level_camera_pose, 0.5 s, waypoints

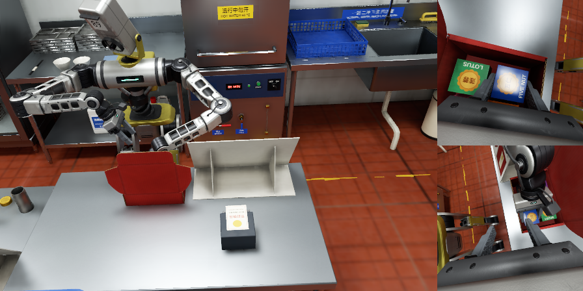R -402 852 1181, 50 87 0, 1 0 -100, 63. L -372 1031 1106, -50 87 0, -1 0 100, 59. Base. Camera 1867, -3 61 79, 100 5 0
R400713545550587500501500400063 L407758526450587500499500600059 B500500500

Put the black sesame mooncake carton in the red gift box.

L407759526450587499499500600074
